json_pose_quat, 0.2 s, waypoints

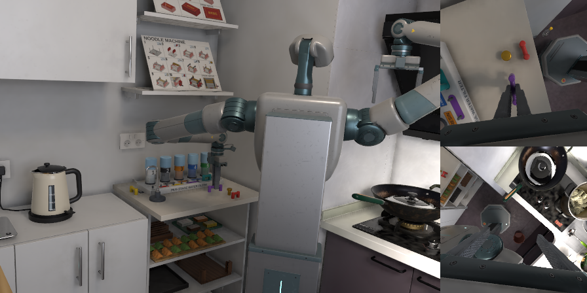R 176 -330 569, 0 0 -100, -13 -99 0, 128. L 487 394 58, 0 -1 -100, -74 -67 1, 11. Base. Camera -1409 -33 651, 96 21 -19, 23 -97 6
{"right": {"position": [0.176, -0.330, 0.569], "rotation": [0.001, 0.998, -0.065, -0.002], "gripper": 0.128}, "left": {"position": [0.487, 0.394, 0.058], "rotation": [0.004, 0.914, -0.405, 0.000], "gripper": 0.011}, "base": [0.000, 0.000, 0.000]}

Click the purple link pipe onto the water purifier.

{"right": {"position": [0.176, -0.329, 0.569]}, "left": {"position": [0.530, 0.454, 0.073], "rotation": [0.000, 0.922, -0.387, -0.001], "gripper": 0.000}}
